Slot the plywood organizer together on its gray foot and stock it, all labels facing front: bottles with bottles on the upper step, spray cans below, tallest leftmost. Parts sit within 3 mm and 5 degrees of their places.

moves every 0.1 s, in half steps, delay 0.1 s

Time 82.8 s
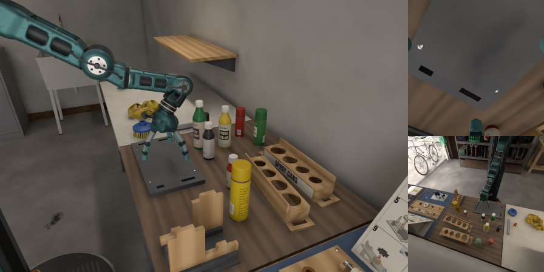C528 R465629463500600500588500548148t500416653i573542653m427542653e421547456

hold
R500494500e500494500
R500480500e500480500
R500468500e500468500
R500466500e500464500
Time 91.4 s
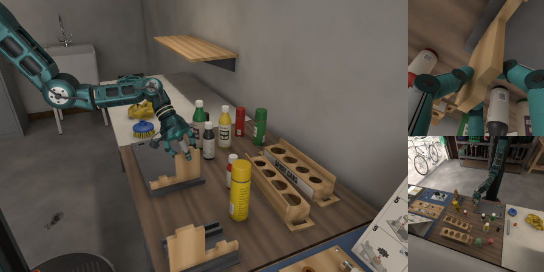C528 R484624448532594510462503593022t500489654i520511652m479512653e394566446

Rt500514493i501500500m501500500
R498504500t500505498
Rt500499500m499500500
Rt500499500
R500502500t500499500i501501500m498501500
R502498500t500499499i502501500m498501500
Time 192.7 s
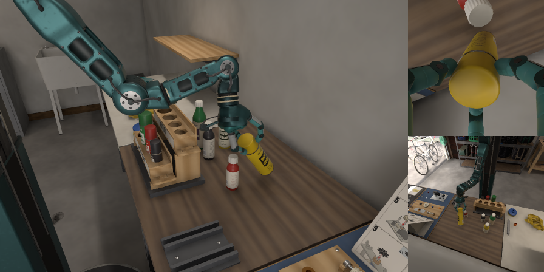C528 R532607439546585524546454576048t500467652i528516652m472516652e450562425

R477498568549568502500
R475488566550568504500
R470476563551566510500
R465462560552564514500
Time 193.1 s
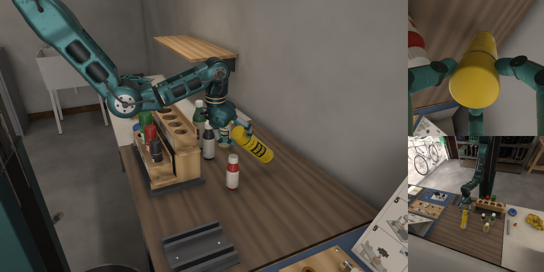C528 R528607454558577525574437524048t500467652i528516652m472516652e445565427

R461446559551562518500
R459434559550560522500
R452422557548556525500
R446414554546550527500
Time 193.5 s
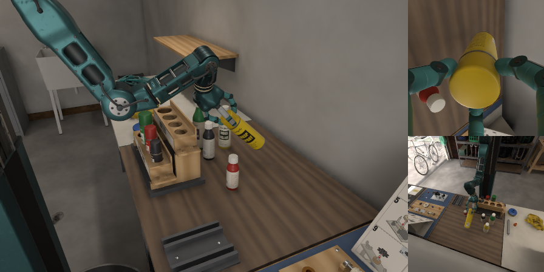C528 R519597467559577524579451464048t500467652i528516652m472516652e441567428

R435408552543544532500
R427408550540536535500
R418412546536528535500
R410416541530524537500
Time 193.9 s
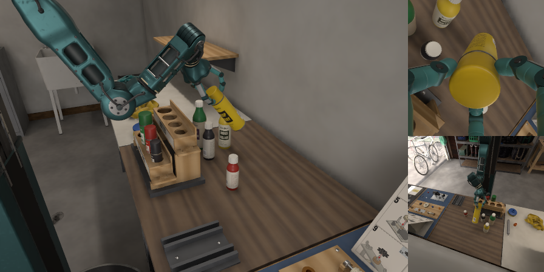C528 R505578478548582530568486428048t500467652i528516652m472516652e439568429

R403422536524518536500
R396430532521514534500
R392440528516510536500
R387450525510508539500
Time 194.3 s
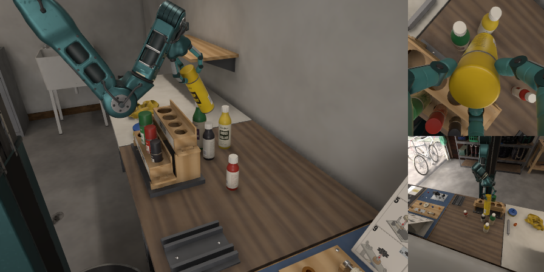C528 R483563487529587539556518419048t500467652i528516652m472516652e439567432

R383464526504506538500
R381484529497504537500
R387518536487506535500
R400548541477506529500
